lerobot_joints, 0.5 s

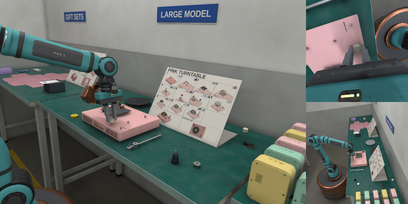R joints -32 -18 125 -10 72 -97, 422 182 80, 11 -13 -98, -74 -67 0, 23. Base. Camera 579 -756 460, 2 95 -30, 100 -1 3
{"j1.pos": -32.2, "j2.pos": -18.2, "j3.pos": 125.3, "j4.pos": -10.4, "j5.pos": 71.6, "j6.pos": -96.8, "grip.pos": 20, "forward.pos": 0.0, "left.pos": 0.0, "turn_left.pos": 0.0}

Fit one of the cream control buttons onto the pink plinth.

{"j1.pos": -31.9, "j2.pos": -17.5, "j3.pos": 127.3, "j4.pos": -10.5, "j5.pos": 68.9, "j6.pos": -96.0, "grip.pos": 0, "forward.pos": 0.2, "left.pos": 0.1, "turn_left.pos": 0.0}
